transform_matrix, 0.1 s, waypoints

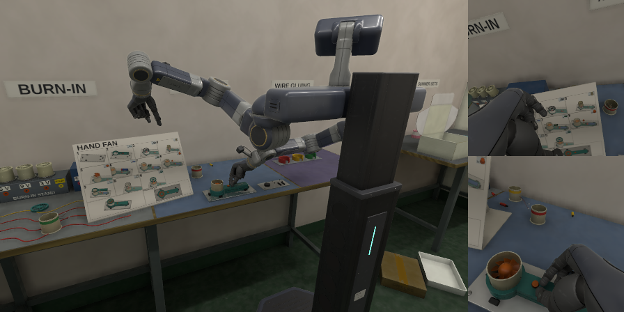R 390 204 47, 0 44 -90, 100 1 0, 0, tips 17 37 123, 17 54 124, 6 43 73, -10 40 65, -22 39 59. L 395 523 358, 15 -34 -93, -91 -41 0, 37, tips 15 -11 124, 15 -82 126, 7 -44 74, -10 -40 66, -21 -39 60. Base. Camera -554 615 533, 86 -39 -32, -40 -91 1
right matrix: -0.007 1.000 0.000 0.390 0.896 0.006 0.443 0.204 0.443 0.003 -0.896 0.047; gripper: 0.000; thumb: 0.017 0.037 0.123; index: 0.017 0.054 0.124; middle: 0.006 0.043 0.073; ring: -0.010 0.040 0.065; little: -0.022 0.039 0.059
left matrix: 0.377 -0.914 0.150 0.395 -0.848 -0.406 -0.342 0.523 0.373 0.001 -0.928 0.358; gripper: 0.037; thumb: 0.015 -0.011 0.124; index: 0.015 -0.082 0.126; middle: 0.007 -0.044 0.074; ring: -0.010 -0.040 0.066; little: -0.021 -0.039 0.060
base: 0.000 0.000 0.000

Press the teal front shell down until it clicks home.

right matrix: -0.004 1.000 0.001 0.390 0.898 0.003 0.440 0.202 0.440 0.002 -0.898 0.030; gripper: 0.003; thumb: 0.015 0.034 0.125; index: 0.015 0.060 0.126; middle: 0.006 0.043 0.075; ring: -0.010 0.040 0.067; little: -0.022 0.039 0.060
left matrix: 0.377 -0.914 0.150 0.395 -0.848 -0.406 -0.342 0.523 0.373 0.002 -0.928 0.358; index: 0.015 -0.083 0.126; middle: 0.007 -0.044 0.073; little: -0.022 -0.039 0.059
base: 0.000 -0.001 0.000
